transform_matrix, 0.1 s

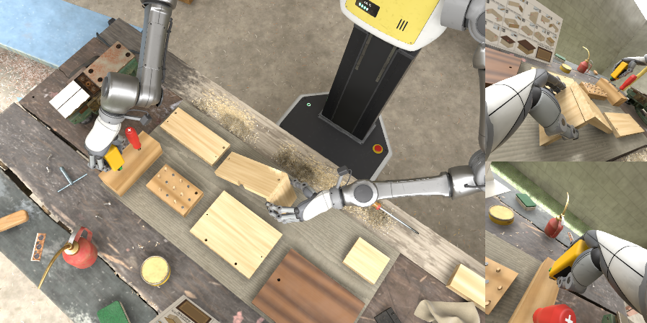R 826 -381 962, 1 0 -100, 100 -4 1, 36, tips 14 25 134, 25 76 135, 6 77 135, -11 44 69. L 598 40 888, 3 -89 -45, -100 -3 -1, 83, tips 10 0 134, 25 -99 136, 7 -100 135, -11 -101 131. Base. Camera 999 182 2055, -33 -23 -92, -61 79 2
right matrix: 0.042 0.999 0.009 0.826 0.999 -0.042 -0.001 -0.381 -0.001 0.009 -1.000 0.962; gripper: 0.036; thumb: 0.014 0.025 0.134; index: 0.025 0.076 0.135; middle: 0.006 0.077 0.135; ring: -0.011 0.044 0.069
left matrix: 0.000 -1.000 0.029 0.598 -0.453 -0.026 -0.891 0.040 0.891 -0.013 -0.453 0.888; gripper: 0.083; thumb: 0.010 0.000 0.134; index: 0.025 -0.099 0.136; middle: 0.007 -0.100 0.135; ring: -0.011 -0.101 0.131
base: 0.000 0.000 0.000

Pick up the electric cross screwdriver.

right matrix: 0.042 0.999 0.008 0.826 0.999 -0.042 -0.001 -0.381 -0.001 0.008 -1.000 0.968; gripper: 0.021; thumb: 0.019 0.068 0.116; index: 0.022 0.051 0.127; middle: 0.005 0.055 0.126; ring: -0.011 0.044 0.066
left matrix: -0.001 -1.000 0.029 0.597 -0.452 -0.026 -0.892 0.040 0.892 -0.014 -0.452 0.889; gripper: 0.069; thumb: 0.006 -0.047 0.128; index: 0.024 -0.074 0.135; middle: 0.006 -0.086 0.134; ring: -0.011 -0.093 0.132
